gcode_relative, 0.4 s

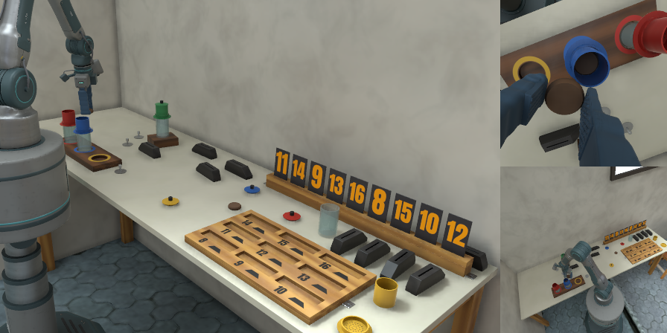R 359 278 199, 8 11 -99, 50 86 13, 42. Base. Camera -262 -1631 740, 55 75 -37, 81 -58 3

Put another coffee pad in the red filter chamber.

G91 G1 X-14.0 Y90.1 Z19.7 A0.0 B0.0 C0.0 S38.8
